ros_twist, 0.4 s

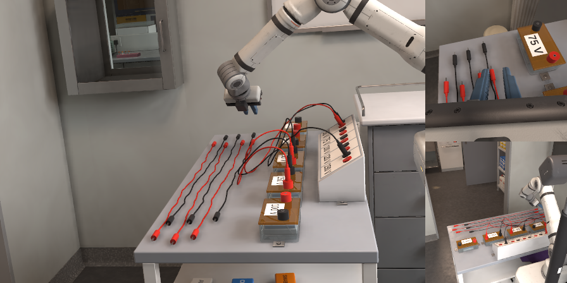R 661 -250 128, -9 -76 -64, -99 12 1, 21. Camera 351 1624 516, 22 -94 -25, -97 -21 -9

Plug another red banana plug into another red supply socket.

twist: {linear: {x: 0.019, y: -0.045, z: -0.154}, angular: {x: -0.19, y: 0.00, z: 0.31}}
gripper: {position: 0.021}
